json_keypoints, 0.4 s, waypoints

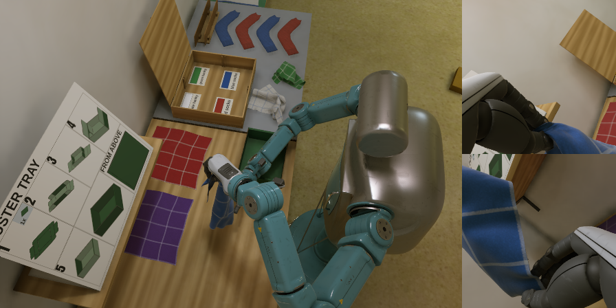R 467 192 174, -27 96 9, 96 27 0, 8, tips 15 37 124, 21 62 125, 4 57 125. L 515 213 443, 39 -17 -90, -74 53 -42, 0, tips 12 -40 125, 21 -46 124, 6 -49 126. Base. Camera 358 618 1256, 13 -50 -85, -97 -25 0
{"right": {"points": [499.6, 76.6, 163.1, 453.6, 187.8, 173.5, 480.4, 195.4, 173.5], "thumb": [15.2, 36.7, 124.1], "index": [21.0, 61.7, 125.3], "middle": [4.2, 57.2, 124.8]}, "left": {"points": [467.6, 233.3, 551.5, 507.5, 218.2, 438.8, 522.2, 207.6, 447.3], "thumb": [12.0, -39.9, 124.9], "index": [21.3, -45.6, 124.1], "middle": [6.2, -48.5, 125.8]}, "base": [0.0, 0.0, 0.000]}

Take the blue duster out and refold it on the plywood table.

{"right": {"points": [499.5, 76.6, 162.8, 457.3, 188.9, 173.3, 476.5, 194.3, 173.3], "thumb": [15.2, 44.1, 124.6], "index": [21.0, 53.5, 125.4], "middle": [4.2, 50.4, 125.2]}, "left": {"points": [467.6, 233.3, 551.5, 507.5, 218.2, 438.9, 522.2, 207.6, 447.3], "thumb": [18.5, -72.0, 109.9], "index": [18.1, -28.2, 114.8], "middle": [4.9, -37.3, 119.5]}, "base": [-0.1, 0.0, 0.000]}
